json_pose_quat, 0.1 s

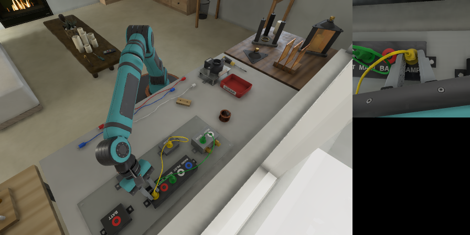R 756 -673 861, 57 8 -82, 12 -99 -1, 23. Camera 952 -745 1533, -43 45 -78, 74 67 -1
{"arm": {"position": [0.756, -0.673, 0.861], "rotation": [0.022, -0.951, -0.058, -0.303], "gripper": 0.023}}

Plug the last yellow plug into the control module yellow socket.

{"arm": {"position": [0.755, -0.674, 0.862], "rotation": [0.018, -0.952, -0.059, -0.300], "gripper": 0.028}}
